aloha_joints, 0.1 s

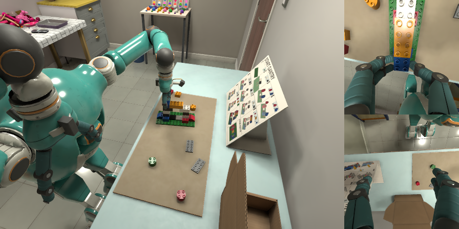R joints 13 131 64 111 -38 106 152, 311 -231 1117, 0 0 -100, 0 100 0, 126, tips 0 -75 146, 12 74 147, -12 74 147. L joints 109 95 -60 135 -72 94 -13, 372 264 908, 0 5 -100, 17 -99 -5, 29, tips 0 23 145, 12 -23 146, -12 -23 146. Torso joints 350. Base. Camera 562 -395 1454, -17 72 -67, 97 25 2
[1.898, 1.652, -1.051, 2.353, -1.255, 1.648, -0.221, 0.23, 0.000, 0.023, 0.145, 0.012, -0.023, 0.146, -0.012, -0.023, 0.146, 0.226, 2.287, 1.120, 1.941, -0.656, 1.855, 2.651, 1.00, 0.000, -0.075, 0.146, 0.012, 0.074, 0.147, -0.012, 0.074, 0.147, 0.350, 0.000, 0.000, 0.000]

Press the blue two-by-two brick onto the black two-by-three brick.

[1.914, 1.655, -1.036, 2.340, -1.230, 1.671, -0.227, 0.29, 0.000, 0.028, 0.145, 0.012, -0.029, 0.146, -0.012, -0.029, 0.146, 0.227, 2.287, 1.120, 1.941, -0.656, 1.855, 2.652, 1.00, 0.000, -0.075, 0.146, 0.012, 0.074, 0.147, -0.012, 0.074, 0.147, 0.351, 0.000, 0.000, 0.000]
